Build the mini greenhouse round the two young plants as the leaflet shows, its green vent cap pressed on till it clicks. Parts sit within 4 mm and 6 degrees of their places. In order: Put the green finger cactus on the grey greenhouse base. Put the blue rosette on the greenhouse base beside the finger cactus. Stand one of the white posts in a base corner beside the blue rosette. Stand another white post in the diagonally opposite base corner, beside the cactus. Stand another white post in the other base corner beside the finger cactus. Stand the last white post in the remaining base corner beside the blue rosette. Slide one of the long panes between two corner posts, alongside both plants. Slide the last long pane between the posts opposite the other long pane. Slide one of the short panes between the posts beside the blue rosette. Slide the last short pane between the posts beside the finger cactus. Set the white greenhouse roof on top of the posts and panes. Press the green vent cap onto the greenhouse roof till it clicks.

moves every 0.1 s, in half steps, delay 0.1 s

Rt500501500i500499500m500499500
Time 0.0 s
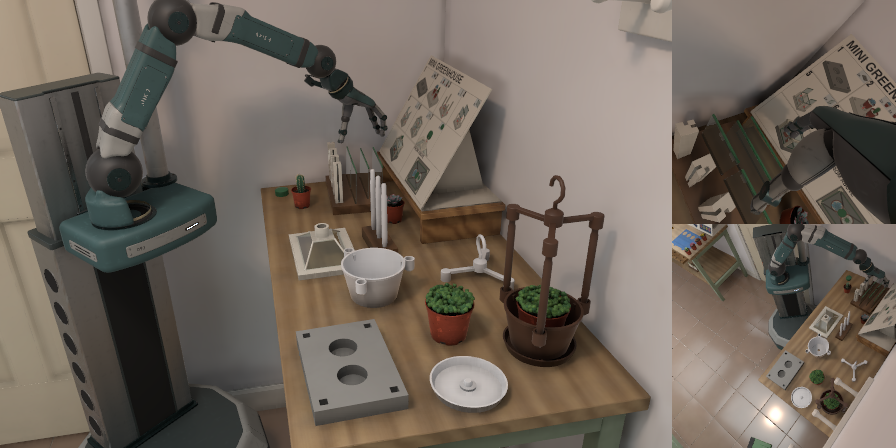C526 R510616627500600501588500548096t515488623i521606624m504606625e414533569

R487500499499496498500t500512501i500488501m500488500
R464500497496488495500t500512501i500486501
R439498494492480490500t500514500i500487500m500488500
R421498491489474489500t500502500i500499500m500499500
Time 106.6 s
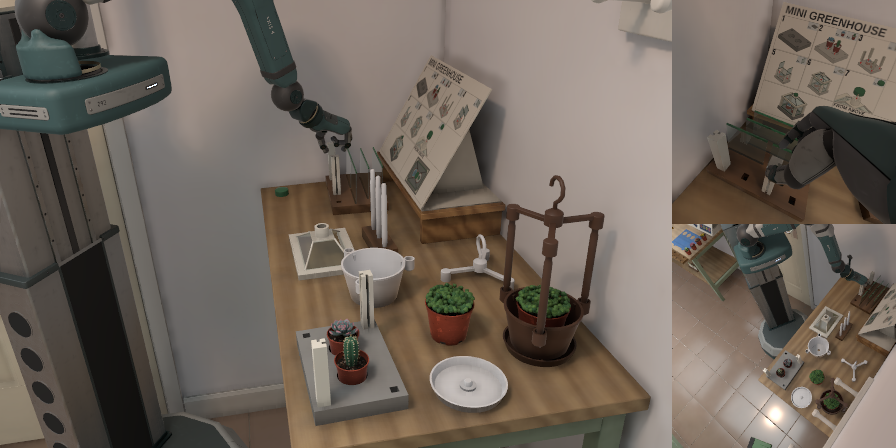C526 R493623622495588547599500510018t515524624i516570625m506543574e441497570

hold
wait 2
R500512500502502500500
R498526500
R498534500502502500500
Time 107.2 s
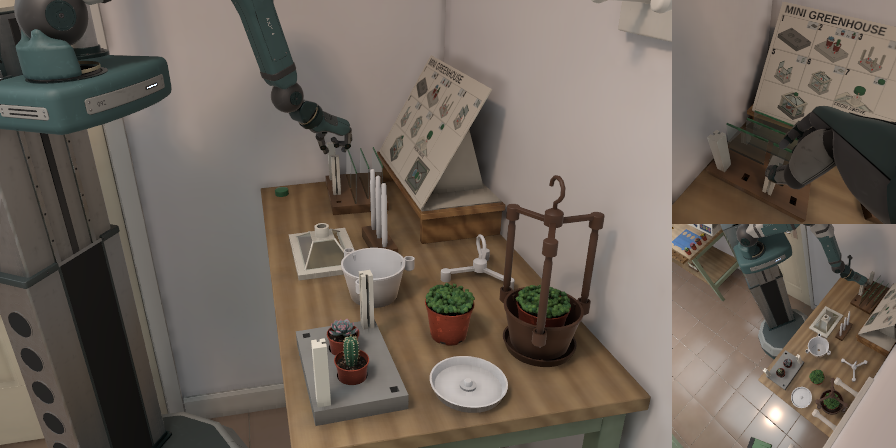C526 R493625622495588548600500510018t515524624i516570625m506543574e441498570

R498532498
R500518498
hold
hold
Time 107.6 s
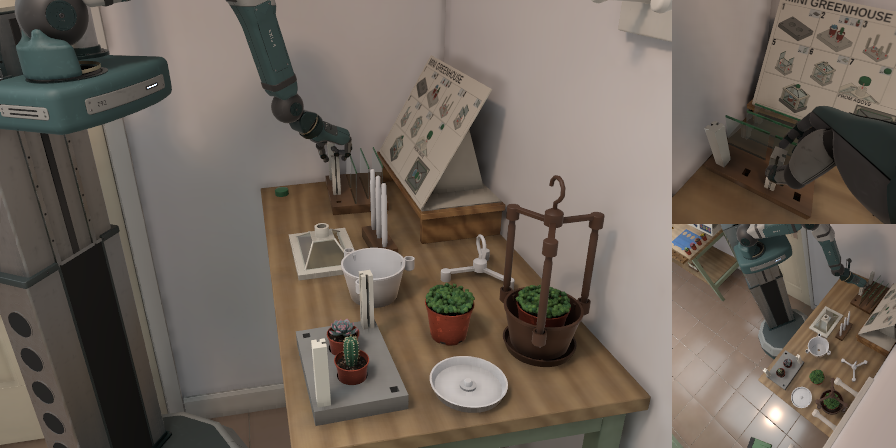C526 R493630622495587548600500509018t515524624i516570625m506543574e442503571

Rt500504500i500497500
hold
hold
Rt499503500i499497500
hold
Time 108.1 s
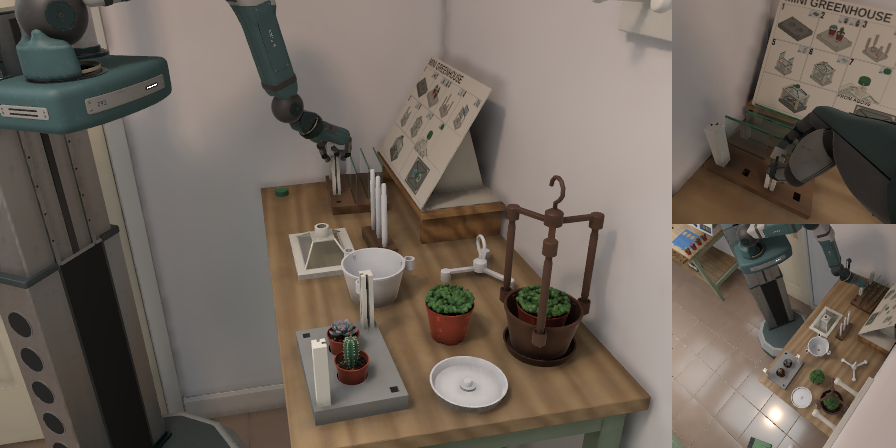C526 R493630622495587548600500509013t515528624i516568625m506543574e442503571

Rt500503500i500497500
Rt500503500i500496500
Rt500503500
Rt500503500i500496500
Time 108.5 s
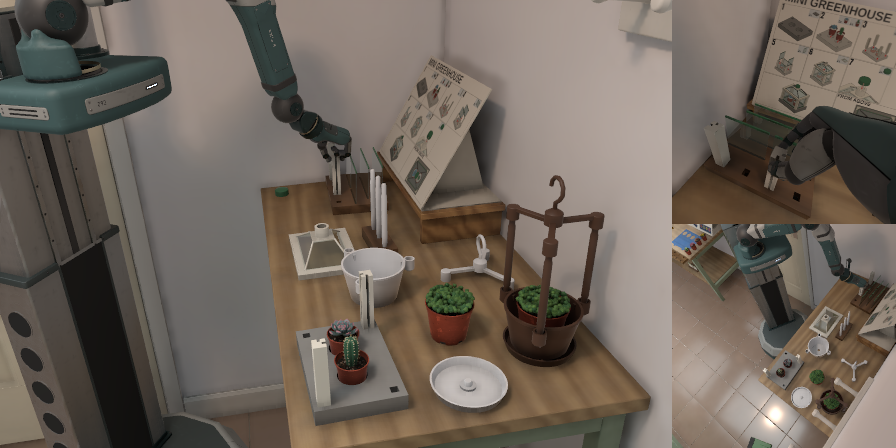C526 R493630622495587548600500509008t515531624i515564625m506543574e442503571

Rt500501500i500499500
Rt501504499i501495499m500500498
Rt501508497i501491497m500500497
Rt501509497m500500497
Rt501510497i502490497m500500497
R500500500m500500497
Ri501491498m500500497
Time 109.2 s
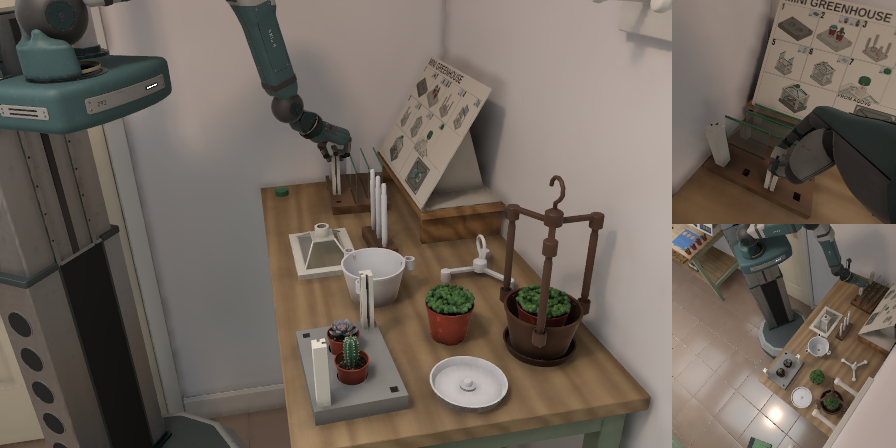C526 R493630622495587548600500509006t515532624i516562625m506543570e442503571

Rm500500497
R500496500
R500476500t501508498i501492497m500500497
R500452496i501493498m500500497
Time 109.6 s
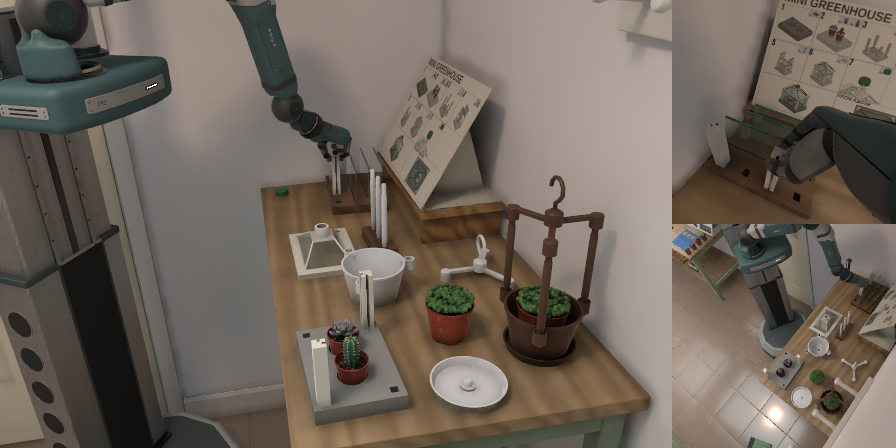C526 R493629622495587548600500509006t515532624i515562625m506543567e442503571

R502436480500504500500t501507498i501494498
R505434459502508500500m500501498
R509428437502512500500t500506499
R512424423502514500500
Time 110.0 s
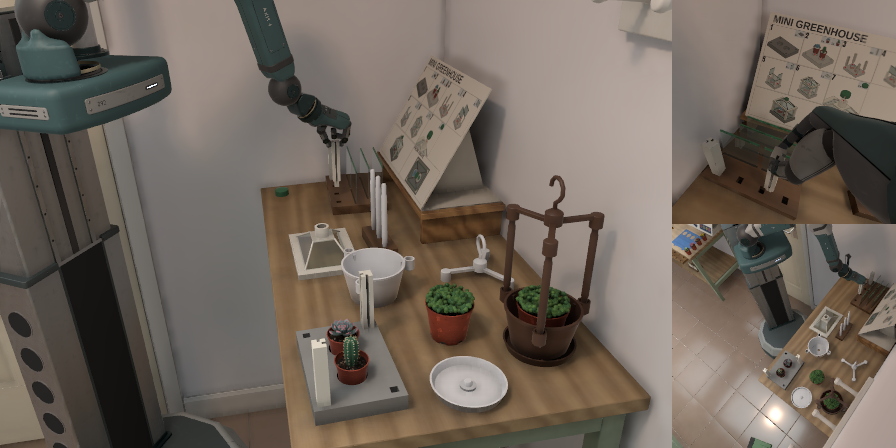C526 R494617616497587549600500506006t515532624i515562625m506544564e440492567

R511422415502516500500
R511422413502518500500
R513420413502518500500
R513422413502518500500i501495499m500500501
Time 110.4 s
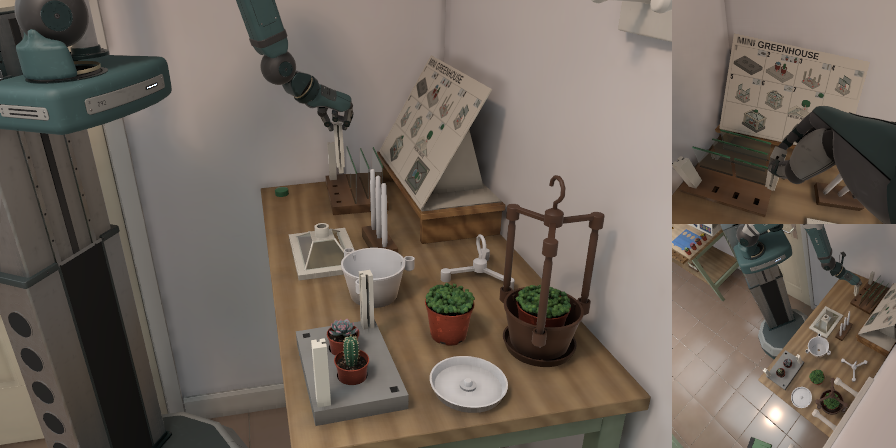C526 R497598597505586551600499492007t515531624i515562625m507544563e437473554

R513422411502518500500
R513424411502520500500
R515430407502520500500
R514438401502522500500
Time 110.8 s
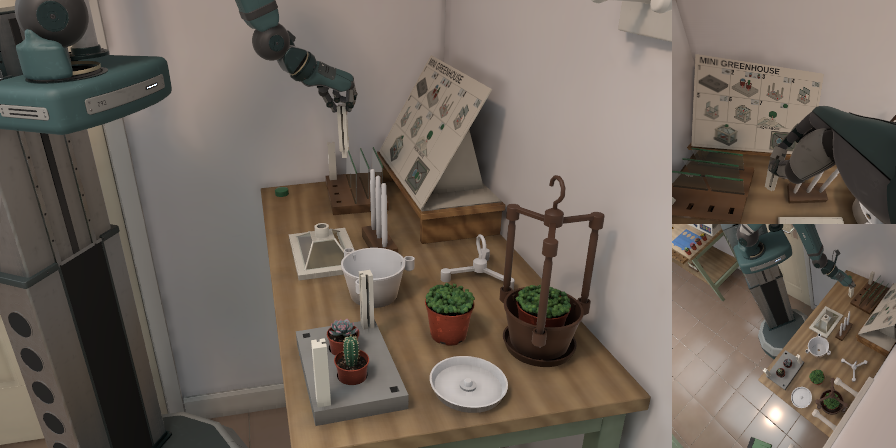C526 R499584581511585551598499480007t515532624i516563625m507544564e432463544

R514450395502524500500
R513462389502526500500
R511478385502526500500
R511488381502528500500
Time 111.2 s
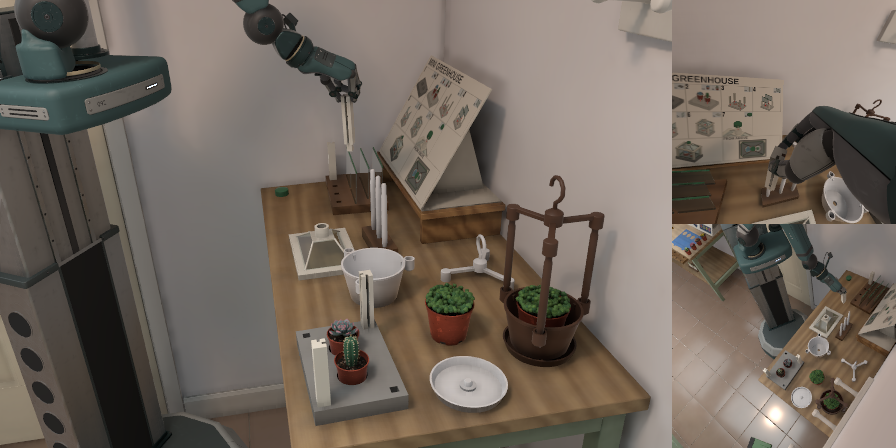C526 R502575560520584550593500463007t515532624i516563625m507544564e426454533

R510496379502528500500
R510498379500528498500
R510502379500528498500
R510502379502528498500
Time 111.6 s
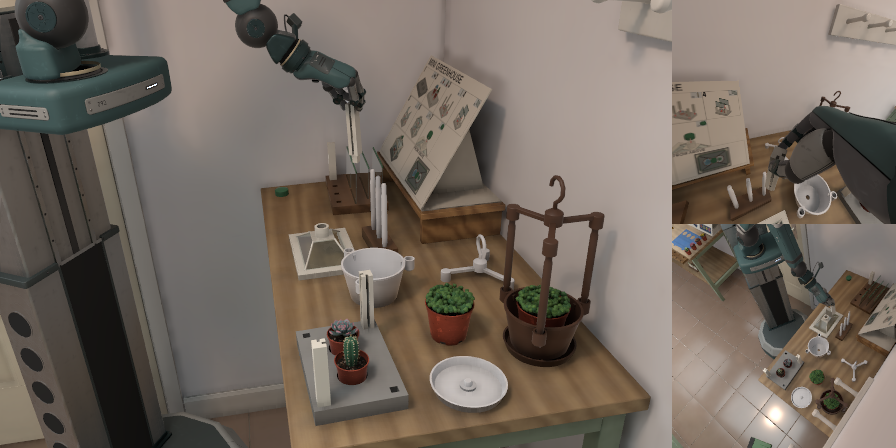C526 R504574536530583546584500446007t515532624i516563625m507544564e425452523

R510502379502528498500
R510500379502528498500
R510500377500528498500
R508502379500526498500
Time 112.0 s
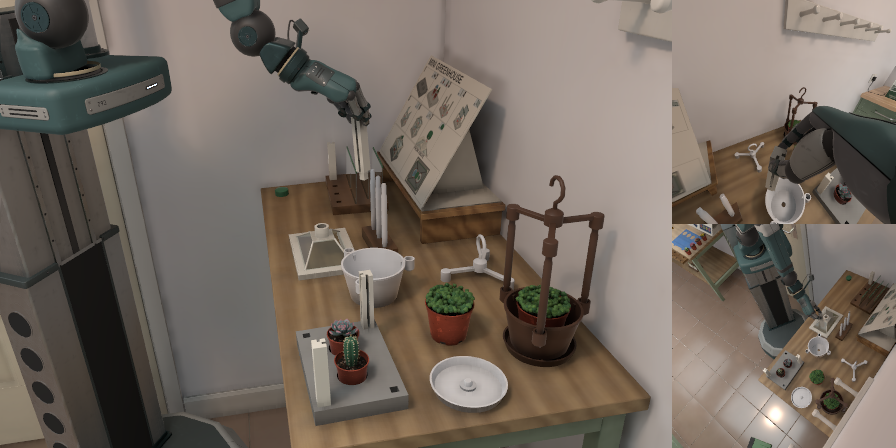C526 R507574512540582541572500430007t515532624i516563625m507544564e426453514

R508506379500526498500t502506498
R508514379502526498500
R507526381502526498500
R503538385502524498500
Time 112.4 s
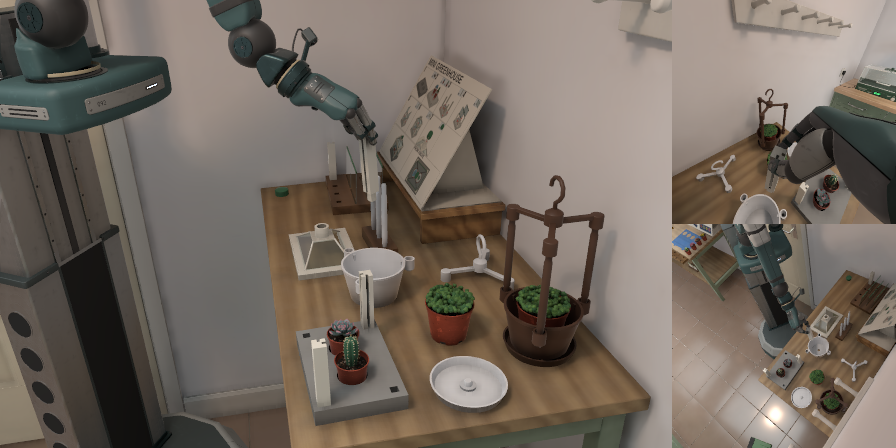C526 R509576488548581534558500418006t516532624i516563625m507544564e427455505

R501550392500522498500
R500562398500520498500
R498572402500520498500
R496576404500518498500
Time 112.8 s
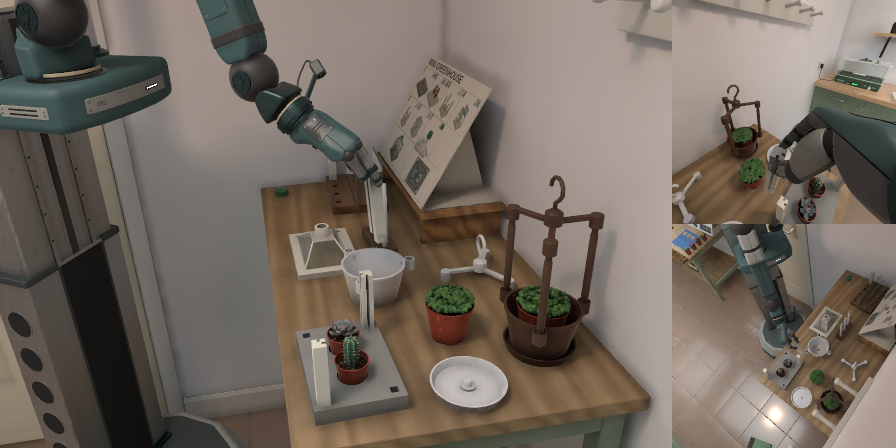C526 R510587467553580527544500410006t516532624i516563625m507544564e433464494

R495578408500518498500
R495578408500518496500t500505499i501493498
R497576410500516496500
R497576410500516498500
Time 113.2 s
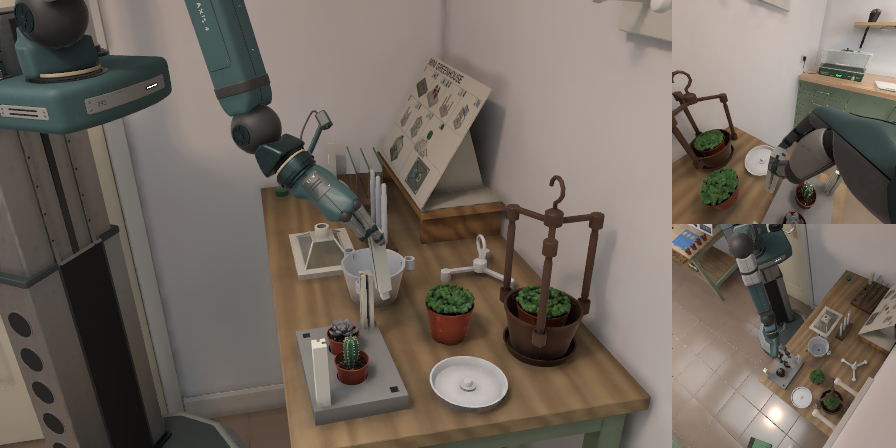C526 R509603448558579520533500406007t516532624i516563625m507544564e440479482

R497578410500516498500
R495574412500516498500
R496562426500512498500
R496546444500510498500
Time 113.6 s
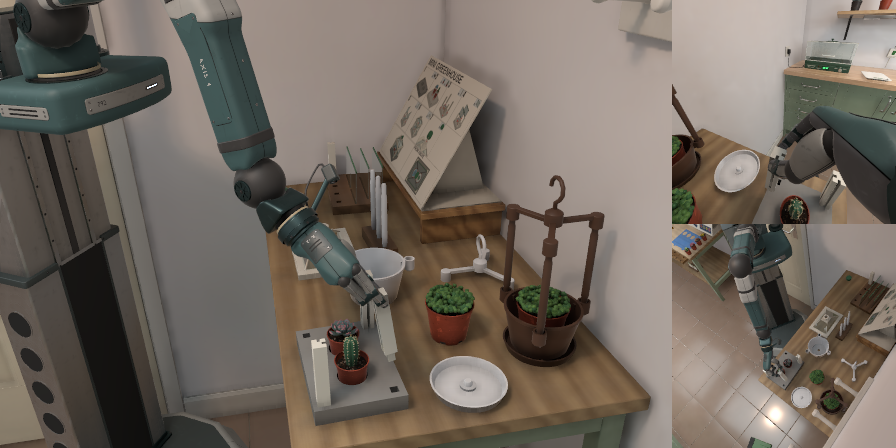C526 R510618430561578514523500403007t515532624i516562625m507544564e442496471

R495524468
R497508488
hold
hold
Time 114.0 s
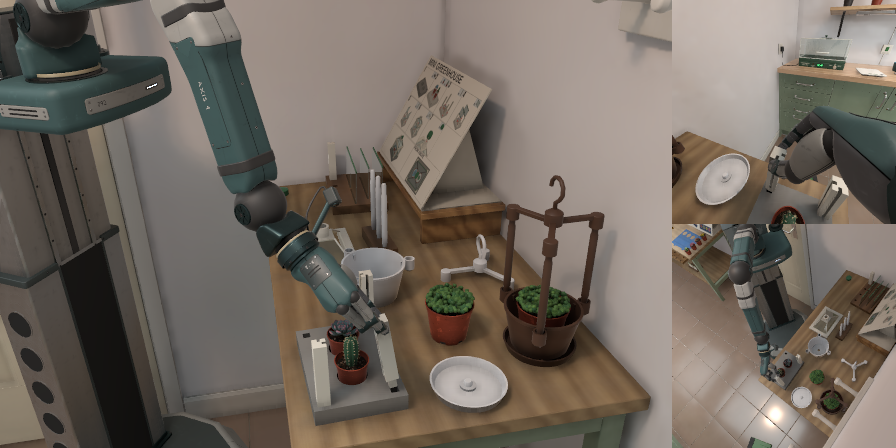C526 R509622425562578513520500402007t515532624i516562625m507544564e441503468

hold
hold
hold
R502506500500500498500
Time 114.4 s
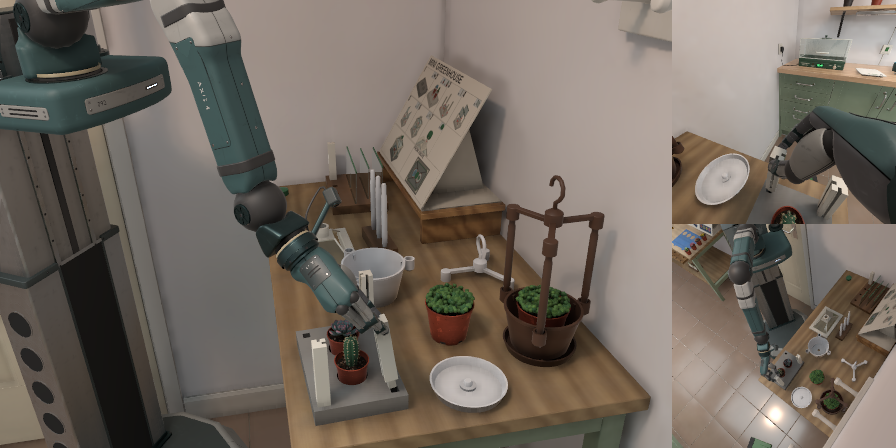C526 R509622425562578512520500402007t515532624i516562625m507544564e441503467

R504510502
R504512502500500498500
R502510500
R498510500
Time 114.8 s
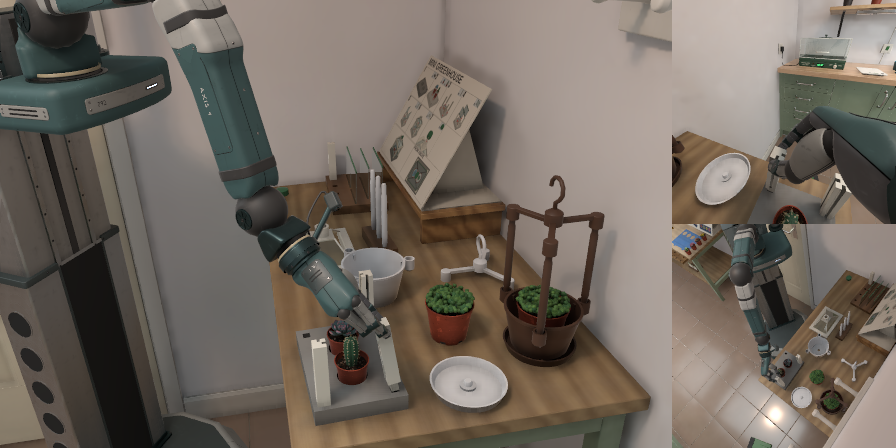C526 R510625425563577512520500402007t515532624i516562625m507544564e442505467

R500510500
R510512501500500498500
R522512504502500496500
R522512504502500494500
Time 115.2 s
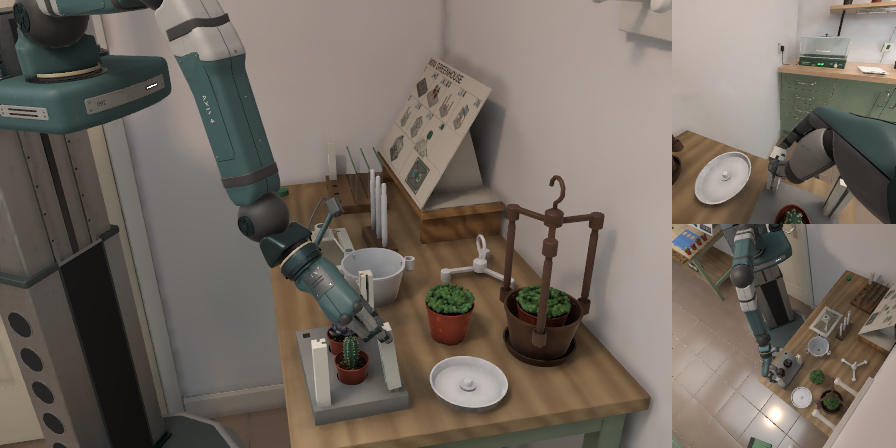C526 R511627425563576512520500402007t516532624i516562625m507544564e442507467

R514512503
R506508502
R502506502
hold
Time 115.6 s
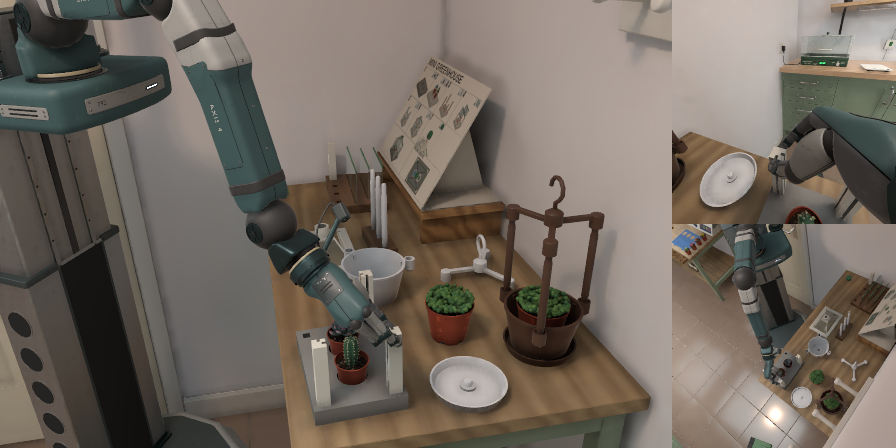C526 R514629425565575513520500402007t515532624i516562625m507544564e444511468

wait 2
Rt500503499i500497499
Rt499500500i500499500
Rt500498500i500502500
Rt500496500i500504500
Rt500496500i500505500
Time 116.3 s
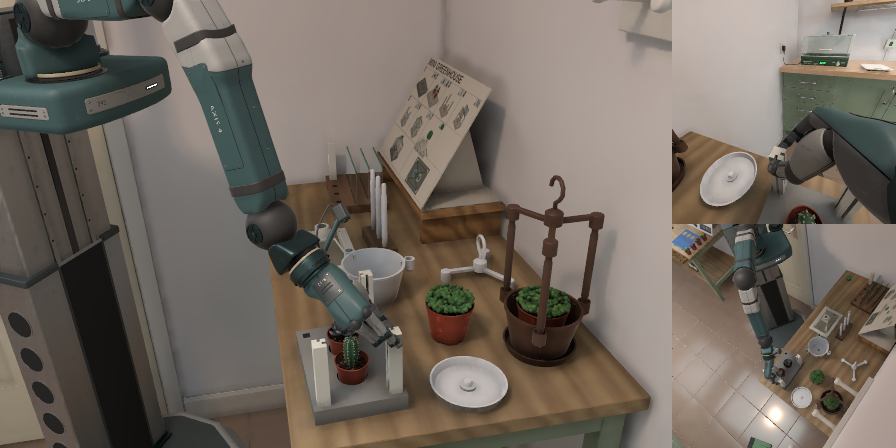C526 R514629426565575513520500402009t515530624i516564625m507544564e444511468

Rt500496500i500503500m500500502
Ri500502500m500499505
Rt500498500m500500506
Rm500500506
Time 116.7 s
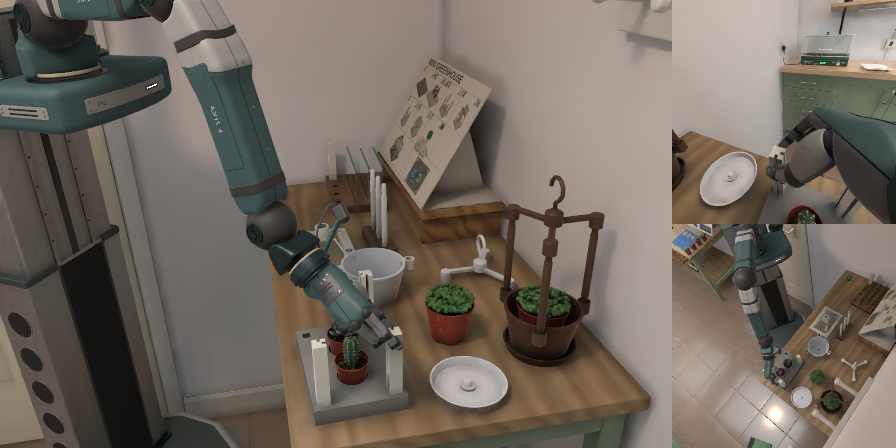C526 R514629426565575513520500402015t515526624i516568625m507544568e444511468

Rm500500502
Ri499500500m500500502
Rm500500502
hold
R500486500m500500502
R498464500
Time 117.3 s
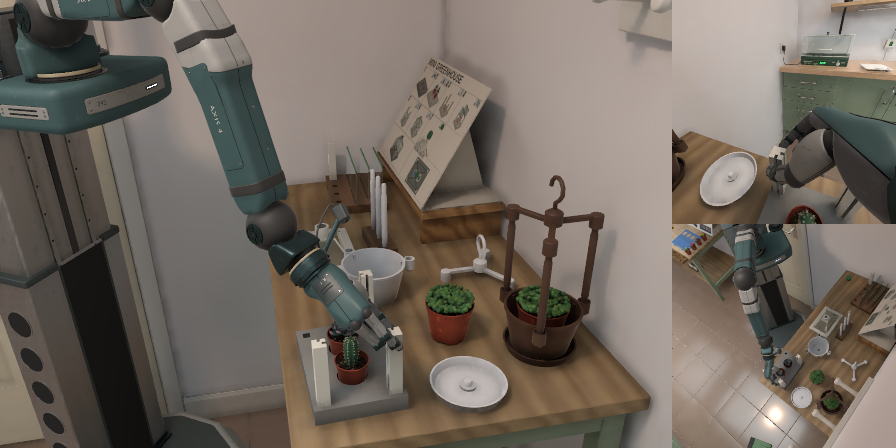C526 R514629426565575513520500402016t515525624i515569625m507544573e444511468

R495450512500498500500t500498500i500502500
R489452533500496500500
R481458558500494500500i500501500
R472458582500490500500
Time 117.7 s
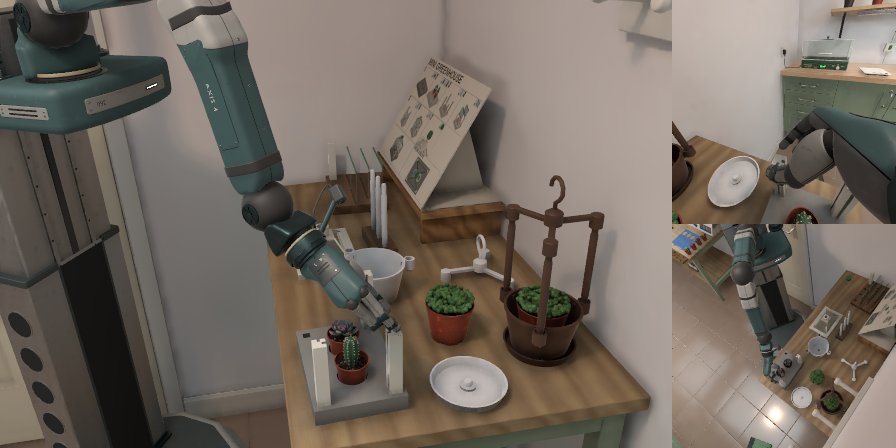C526 R512620430565575514521499402019t515524624i515570625m507544574e443500471

R470458599500488500500
R470462607500486502500
R475470610500484502500
R479478614500482502500
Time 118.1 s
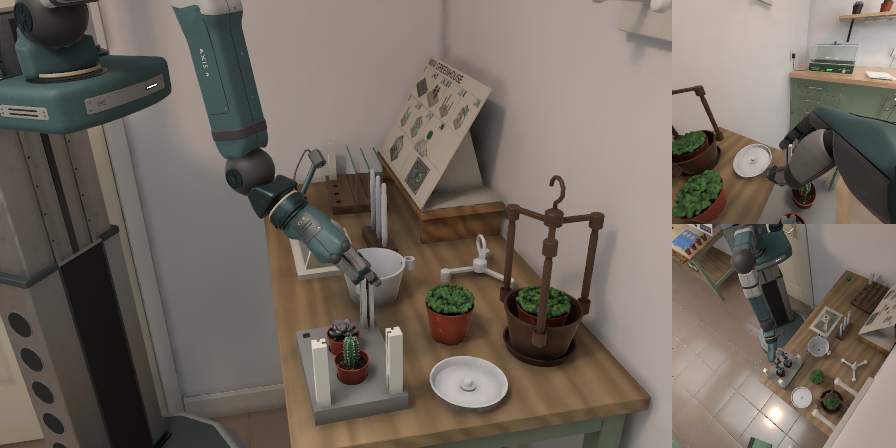C526 R506612447563575518528499404019t515523624i515570625m507544574e443490477

R485488618500480500500
R489494619500478500500
R492498621500478500500
R492500621502476500500
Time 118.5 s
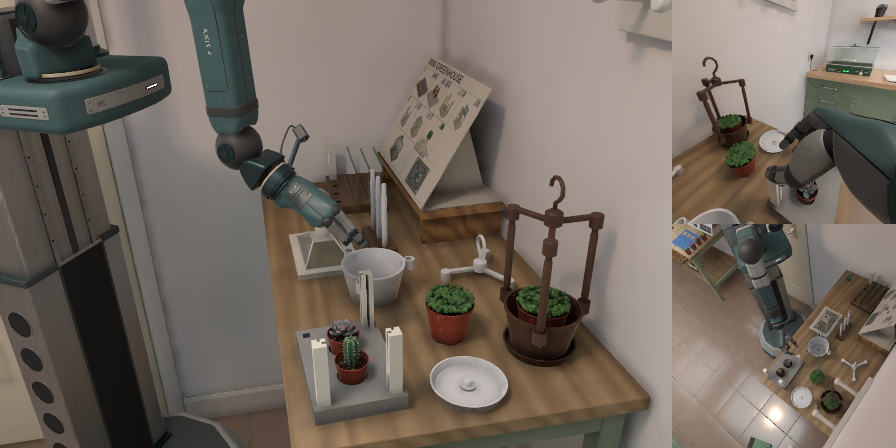C526 R502609470560576526541499409019t515523624i515570625m507544574e446485487

R492500621502476502500
R491500619500474502500
R491500619500474500500
R489502619500474500500
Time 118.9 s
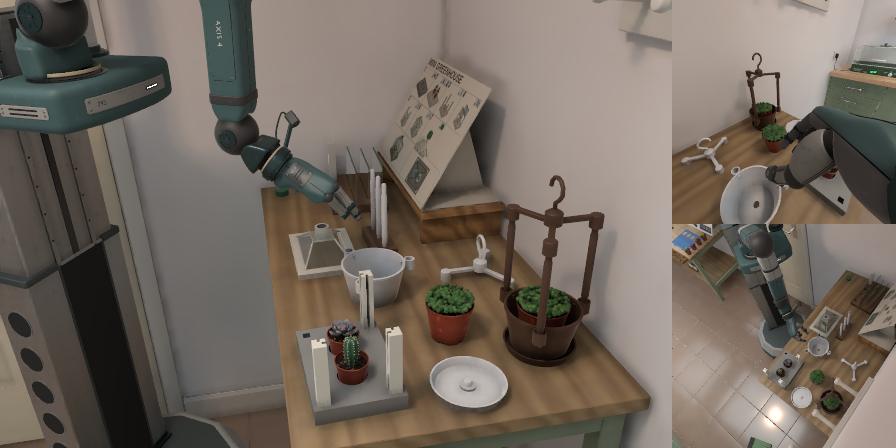C526 R500609494554576536556499417019t515523624i515570625m507544574e450483499

R489500619500472500500
R489500619500472500500
R492500621500472500500
R491500619500472502500
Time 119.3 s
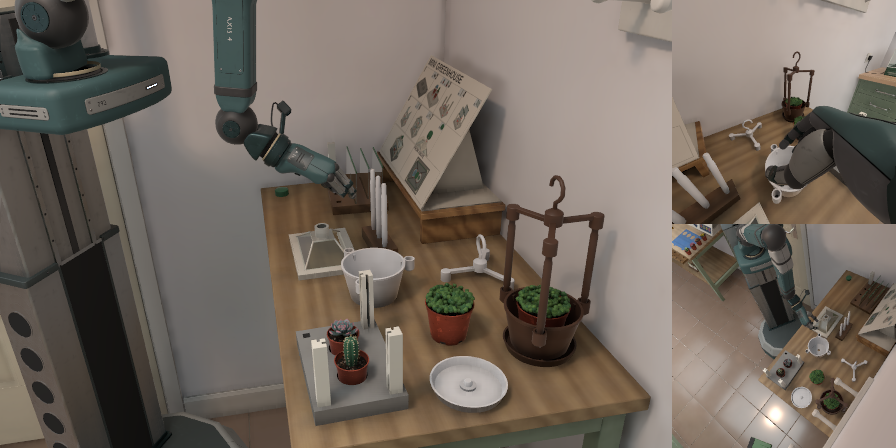C526 R497609521545576546572499431019t515523624i515570625m507544574e452483517

R489500619500472502500
R489500619500472500500
R490500621500472500500
R490498621500472500500
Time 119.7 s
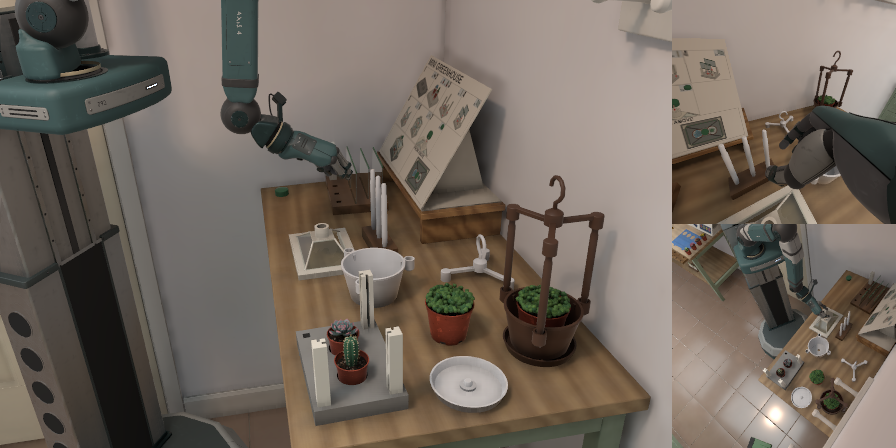C526 R495609542536577553583499445019t515523624i515570625m507544574e452483528

R490498621500472500500
R489498619500472500500
R489500619500474500500
R489500619500474500500
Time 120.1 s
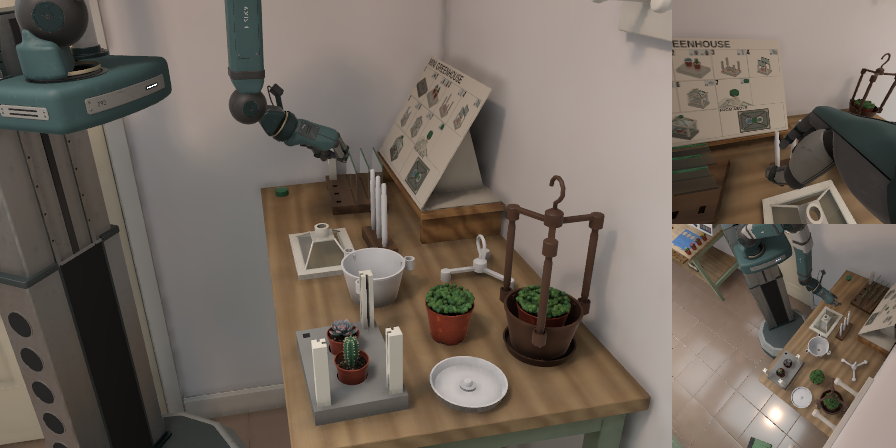C526 R493609567524577559593499463019t515523624i515570625m507544574e448483543

R487500619500474502500
R487498619500476502500
R487500619500476500500
R489502617500478500500
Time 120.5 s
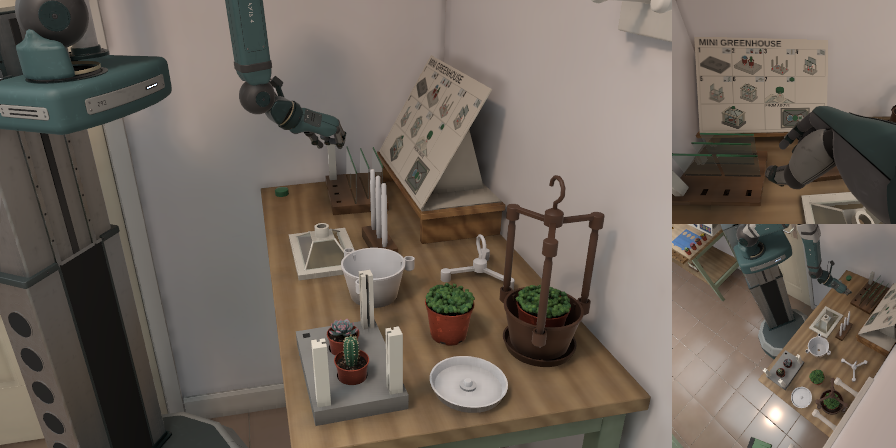C526 R490609591513577562598500480019t515523624i515570625m507544574e443484555

R491506617500478500500
R493512617500480500500
R495520617500482500500
R501528614500484500500
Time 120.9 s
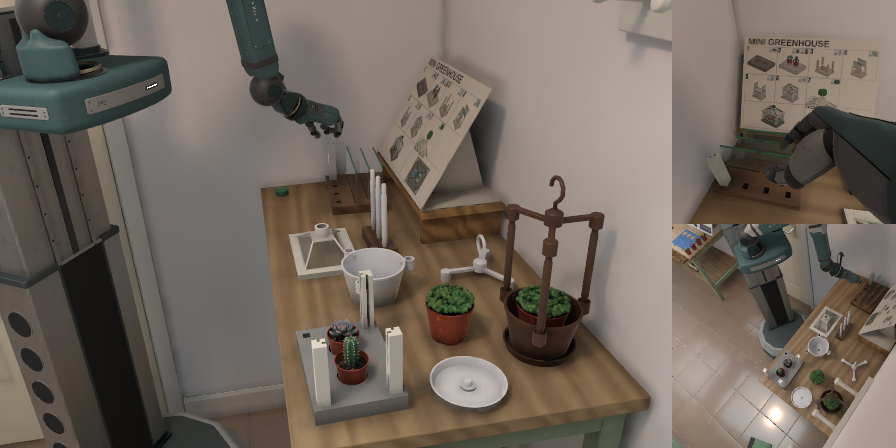C526 R488611618502578563600500497019t515523624i515570625m507544574e438489569

R505536610500484500500
R507544608500486500500
R508542596500488500500
R508534574500492500500
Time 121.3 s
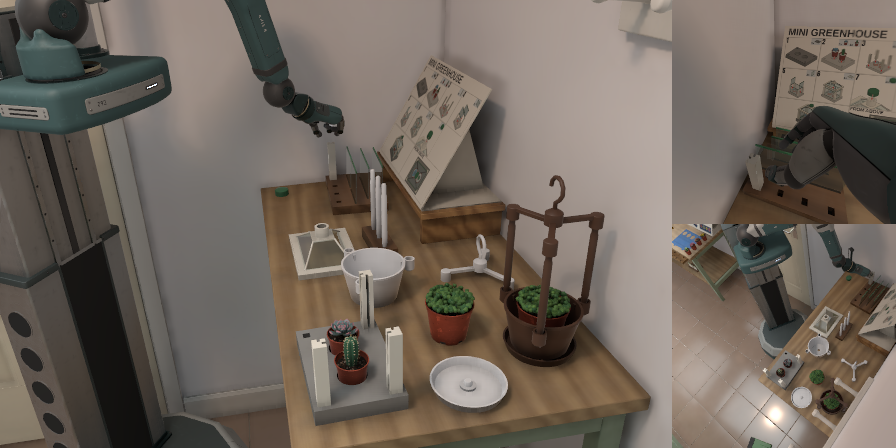C526 R489618638496578562600500507019t515523624i515570625m507544574e436499576

R506522546
R503510518502498498500
R502502502
R502500498500500500500
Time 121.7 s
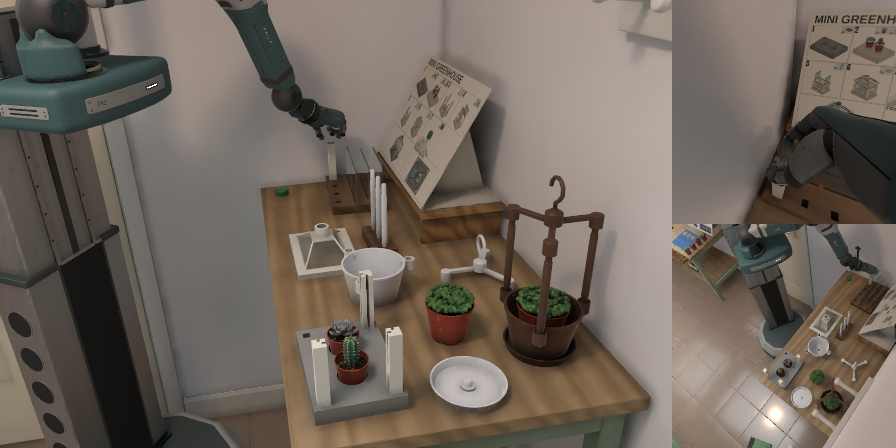C526 R490623650493578562599500511019t515523624i515570625m507544574e435508580

hold
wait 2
R500498498
hold
hold
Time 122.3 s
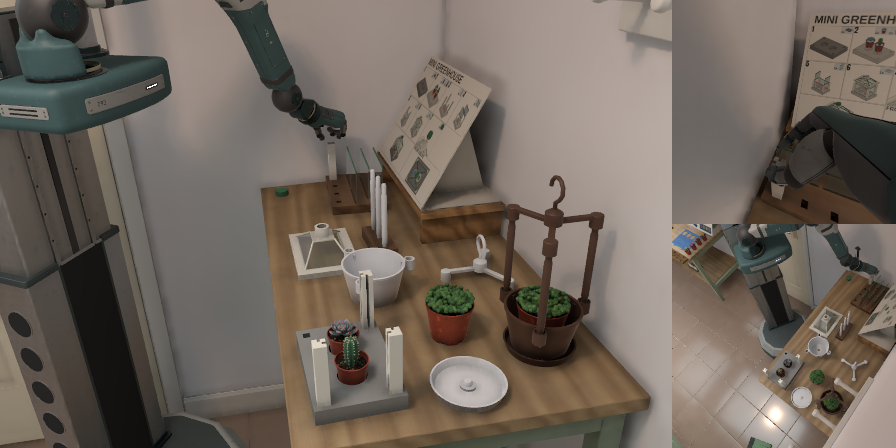C526 R490623649493578562599500511019t515523624i515570625m507544574e435508580

hold
R500512500504502500500
R500526498506504500500
R500534498
R502530498
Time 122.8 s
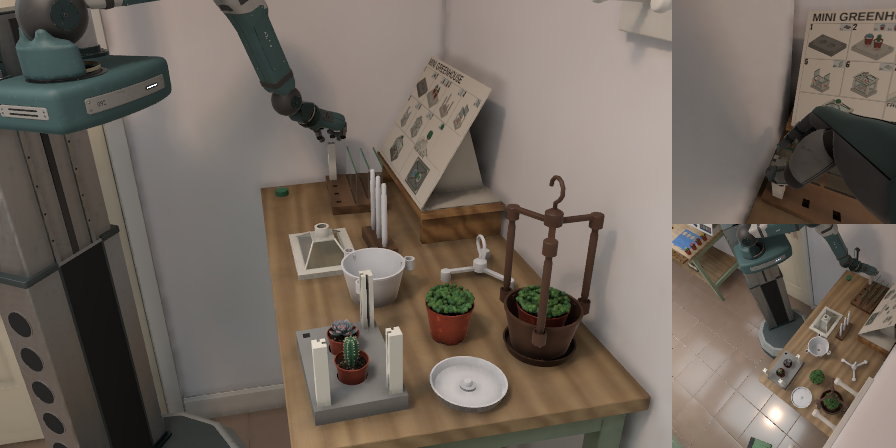C526 R490626649494577564600500510019t515523624i515570625m507544574e435510580

R500520498
hold
hold
Rt500505500i500495500
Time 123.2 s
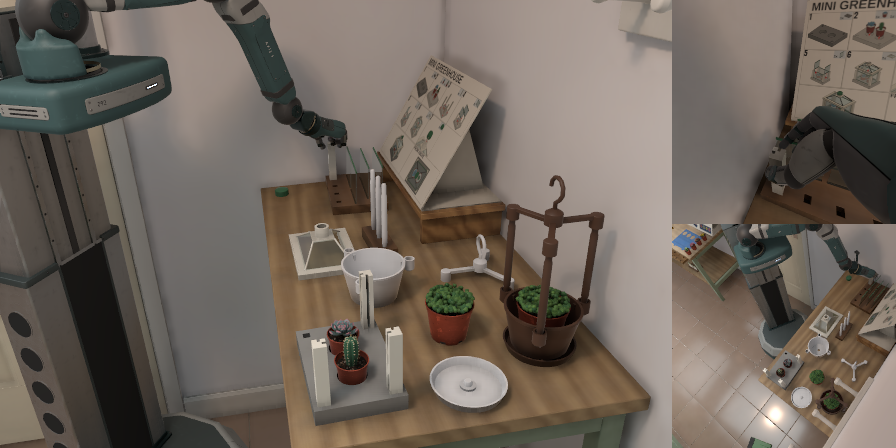C526 R490630649494576564600500509019t515523624i515570625m507544574e436514580

hold
Ri500495500
Rt500504500i500495500
Ri500495500
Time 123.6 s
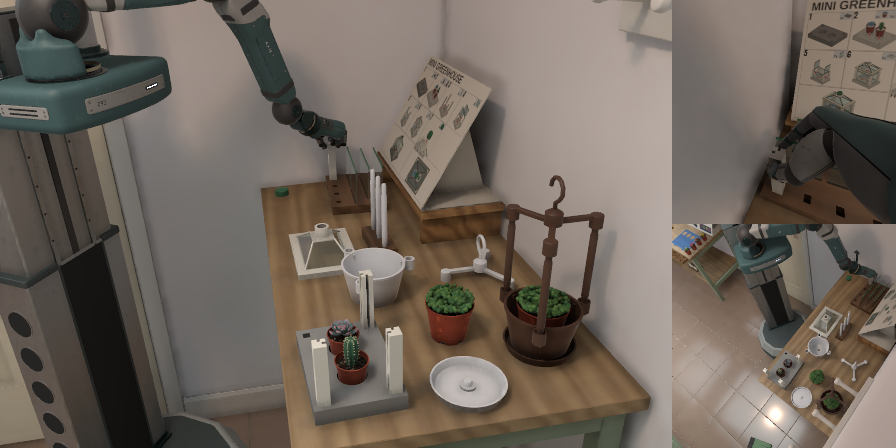C526 R490630649494576564600500509012t515528624i515565625m507544574e436514580

Rt500504500i501495500
Rt500499500i500499500
Rt500503499i500496498
Rt501507498i501492497m500500497
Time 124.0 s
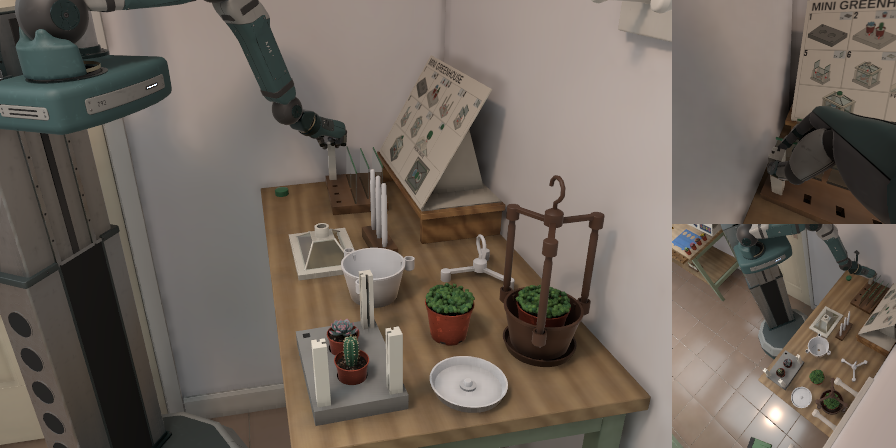C526 R490630649494576564600500509009t515529624i515562626m507544574e436514580

Rt501511497i502490497
Rm500500497
Rm500500497
Rm500500497
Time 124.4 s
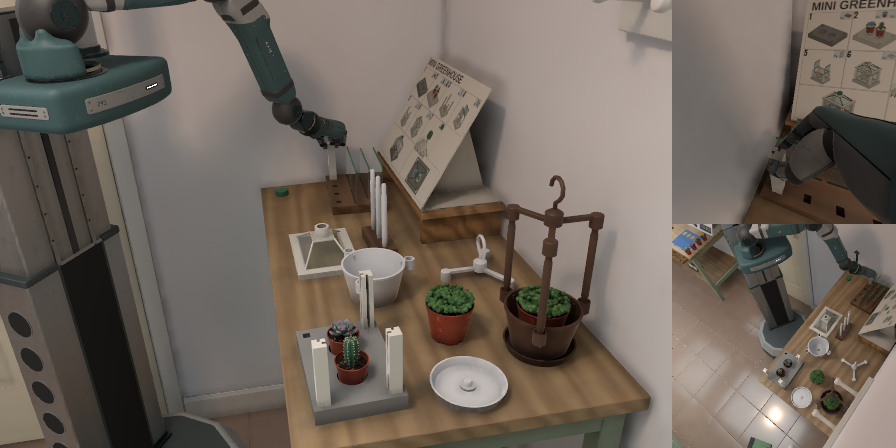C526 R490630649494576564600500509007t515531624i516561625m507544571e436514580

Rm500500497
hold
R500496500t501508498m500500497
R500476500i501493498m500500497
R498454498t501507498m500500497
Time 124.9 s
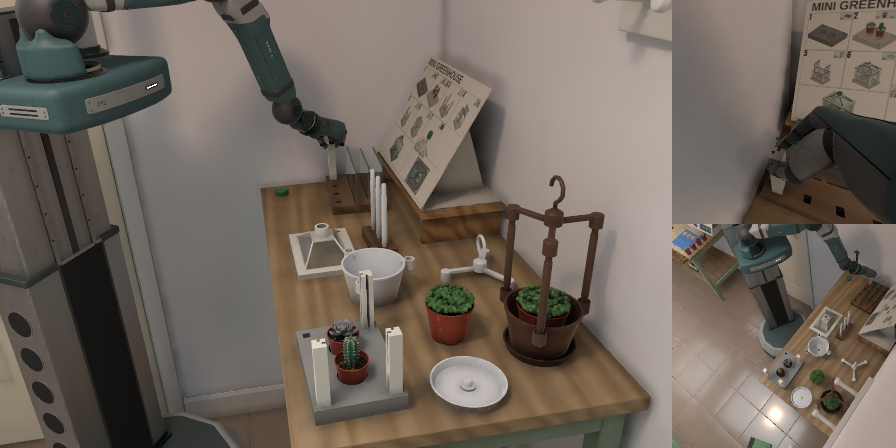C526 R490628649494576564600500509007t515530624i516561625m507544566e436513580

R489444487i500494498m500500497
R474448472t501506498m500501498
R458450451502502502500t501506499
R447448434
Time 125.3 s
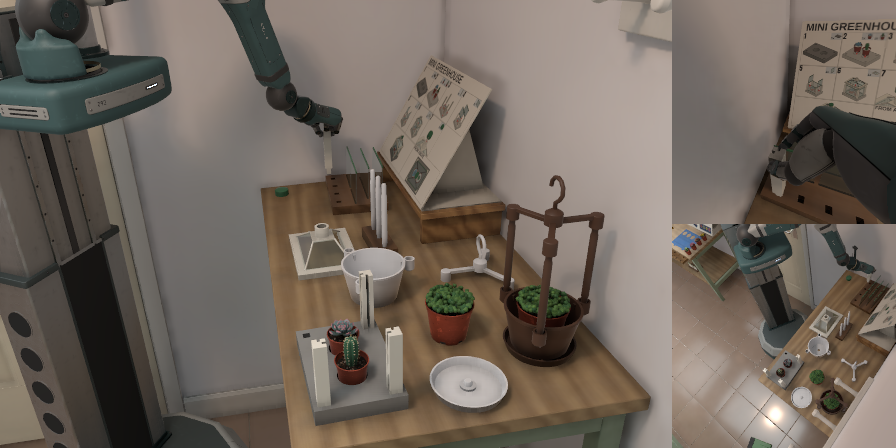C526 R487619645495576564600499509007t515530624i515561625m507545563e435503579

R449452416502506500500i501495499
R460462405502508500500
R482476395502514502500
R501488392500518502500m500500501
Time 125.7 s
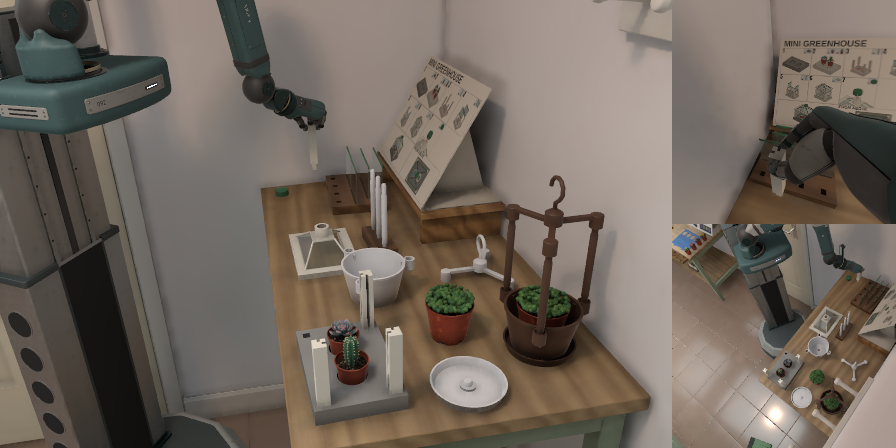C526 R478610627498575566600499504008t516531624i516561625m507545563e433489574

R515496388500520500500
R521500388502522500500t500505499
R523500388502524500500
R523500390500524500500
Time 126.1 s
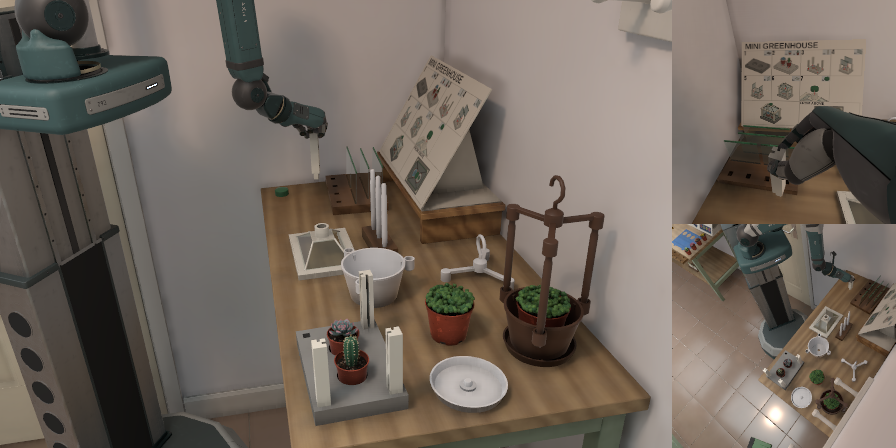C526 R482609602509574566599500487008t515531624i516561625m507545564e440484562

R523500388500524500500
R525502388500526500500
R525502388502526500500
R523502388502526498500
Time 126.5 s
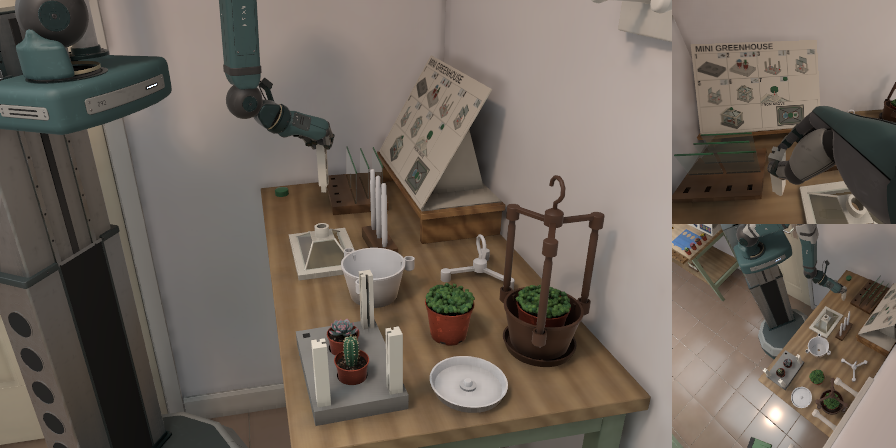C526 R486609582519574565596500472008t515531624i516561625m507545564e444484554

R523500386500528498500
R523500386500528500500
R521500386500528500500
R515500386500528500500
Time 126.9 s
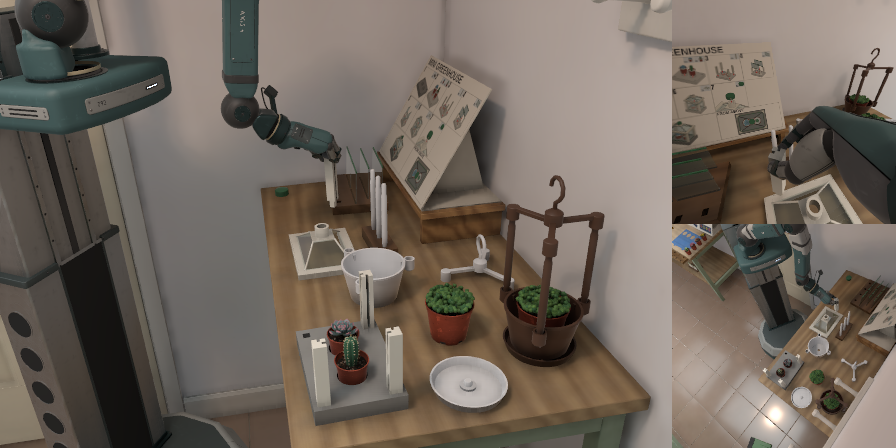C526 R491609559531573561589500454008t515531624i516561625m507545564e450484541

R503500385502528498500
R493500384502528498500
R481500385500528500500
R471500388500528500500
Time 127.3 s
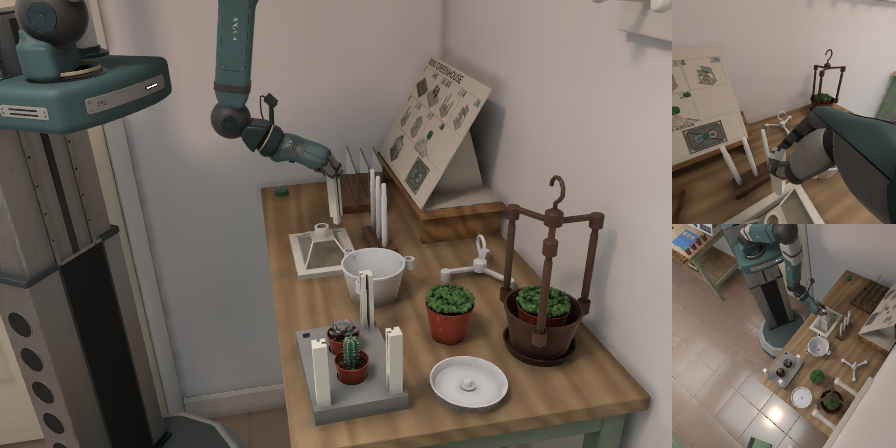C526 R491609533544573553576500435008t515531624i516561625m507545564e453485523

R461500391500528498500
R454500395500530498500
R450500396500530498500
R448500398500532500500
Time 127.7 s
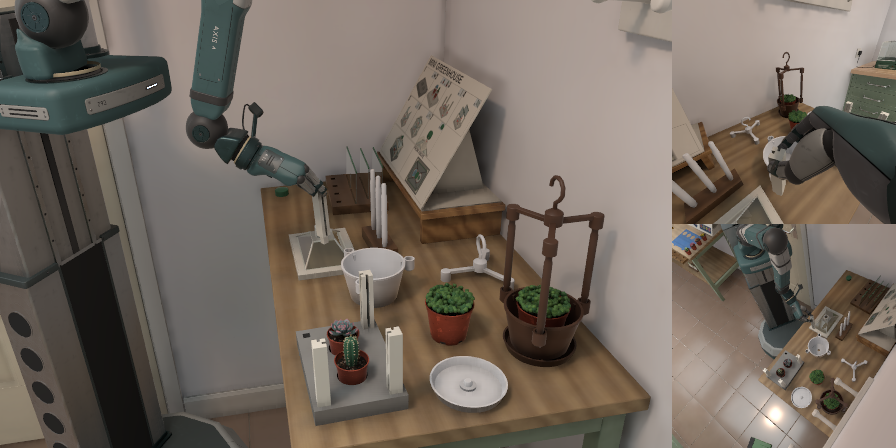C526 R484609514554572544564500423008t515531624i516561625m507545564e454487511

R448502398500532500500
R448502398500532498500
R448502398500534498500
R452502398500534498500
